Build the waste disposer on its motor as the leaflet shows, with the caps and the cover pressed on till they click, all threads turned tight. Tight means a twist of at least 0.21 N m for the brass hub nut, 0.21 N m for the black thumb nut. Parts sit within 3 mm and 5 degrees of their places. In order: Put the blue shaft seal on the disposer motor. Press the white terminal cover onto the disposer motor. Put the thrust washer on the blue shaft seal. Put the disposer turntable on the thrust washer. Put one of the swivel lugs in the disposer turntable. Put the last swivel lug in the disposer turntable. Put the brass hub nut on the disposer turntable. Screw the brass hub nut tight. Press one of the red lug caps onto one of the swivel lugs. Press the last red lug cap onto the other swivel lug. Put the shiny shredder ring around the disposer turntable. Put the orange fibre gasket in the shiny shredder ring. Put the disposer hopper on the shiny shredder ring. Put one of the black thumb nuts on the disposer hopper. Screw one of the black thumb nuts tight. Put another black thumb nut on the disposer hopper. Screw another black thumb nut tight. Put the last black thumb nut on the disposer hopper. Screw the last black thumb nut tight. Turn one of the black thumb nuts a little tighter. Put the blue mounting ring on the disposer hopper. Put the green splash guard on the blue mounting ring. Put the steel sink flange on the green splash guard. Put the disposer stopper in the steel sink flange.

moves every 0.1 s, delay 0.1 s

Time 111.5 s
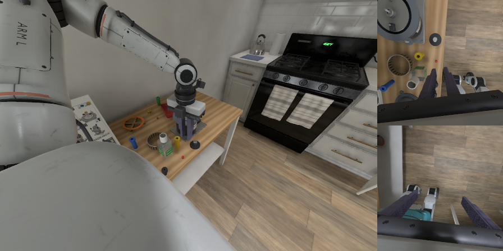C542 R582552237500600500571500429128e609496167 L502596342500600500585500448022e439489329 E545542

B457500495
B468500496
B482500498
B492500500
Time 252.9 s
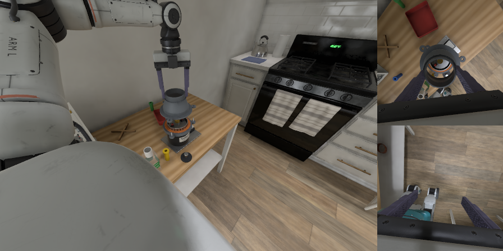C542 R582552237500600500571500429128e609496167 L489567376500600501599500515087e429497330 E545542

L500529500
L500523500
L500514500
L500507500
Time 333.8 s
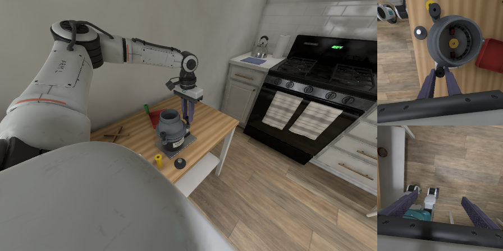C542 R582552237500600500571500429128e609496167 L503597373500600500425500566026e438512340 E545542

hold
hold
hold
L500501499500497500500
L500501499500478500500
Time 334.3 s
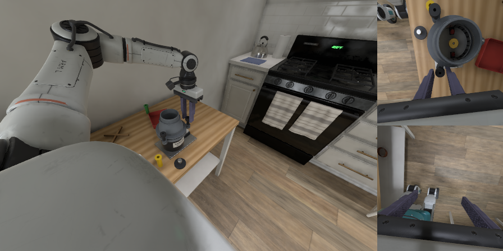C542 R582552237500600500571500429128e609496167 L503597373500600500425500566035e438512340 E545542

L500501500500458500500
L500500500500450500500
L500500501500449500500
L500500500500449500500
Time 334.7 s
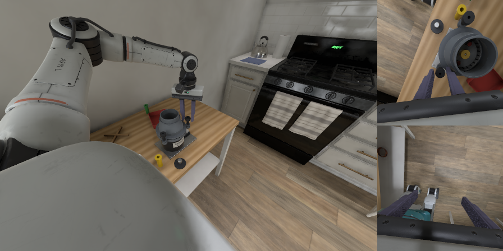C542 R582552237500600500571500429128e609496167 L503597373500600500400500510035e439511340 E545542

L500500500500448500500
L500500500500448500500
L500500500500448500500
L500500500500448500500
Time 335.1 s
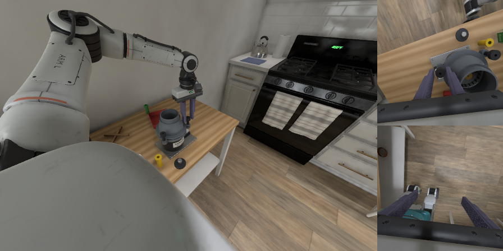C542 R582552237500600500571500429128e609496167 L503598373500600500423500436035e440508340 E545542

L500499500500449500500
L500500500500449500500
L500500500500448500500
L500500500500448500500
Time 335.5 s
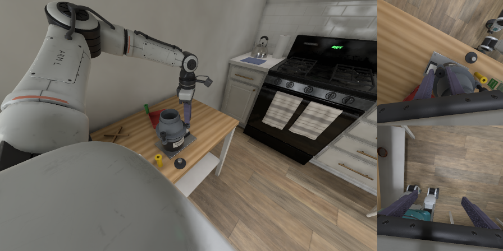C542 R582552237500600500571500429128e609496167 L503597373500600500492500400035e441505339 E545542

L500500500500449500500
L500500500500449500500
L500500500500448500500
L500500499500448500500
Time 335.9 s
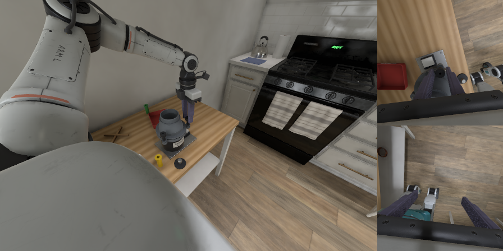C542 R582552237500600500571500429128e609496167 L503597373500600500557500418035e444502338 E545542

L500500500500449499500
L500500500500449499500e509488495
L500500500500448500500e506493497
L500499500500448500500
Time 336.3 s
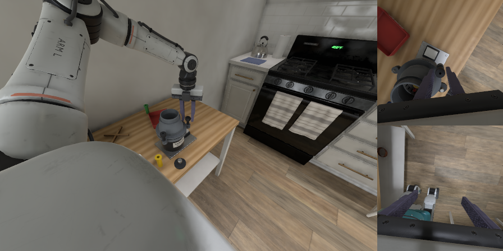C542 R582552237500600500571500429128e609496167 L503597373500600500600500493035e447497336 E545542

L500500500500449500500e500500500
L500500500500449500500e499501501
L500501500500448499500e498502501
L500500500500448499500
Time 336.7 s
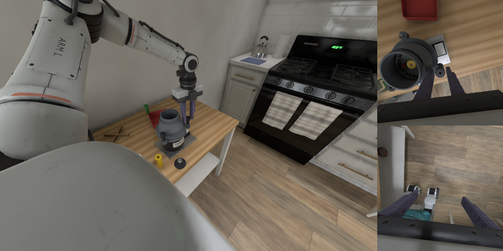C542 R582552237500600500571500429128e609497167 L503598373500600500575500566035e447497336 E545542

L500499500500449500500e500500500
L500499500500449500500
L500501500500452500500
L501500500500470500500
